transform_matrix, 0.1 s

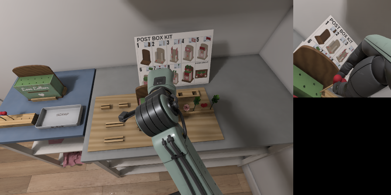R 594 17 1067, 26 -29 -92, 91 -24 33, 1, tips 20 41 149, 22 67 151, 8 54 76, -13 51 67. Base. Camera 283 143 1506, 56 -12 -82, -28 -96 -5
matrix: 0.321 0.912 0.255 0.594 0.924 -0.243 -0.295 0.017 -0.207 0.331 -0.921 1.067; gripper: 0.001; thumb: 0.020 0.041 0.149; index: 0.022 0.067 0.151; middle: 0.008 0.054 0.076; ring: -0.013 0.051 0.067
base: 0.000 0.000 0.000

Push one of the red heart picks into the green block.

matrix: 0.321 0.912 0.256 0.591 0.924 -0.242 -0.295 0.020 -0.207 0.331 -0.921 1.061; gripper: 0.000; thumb: 0.020 0.051 0.146; index: 0.023 0.058 0.147; ring: -0.013 0.050 0.068
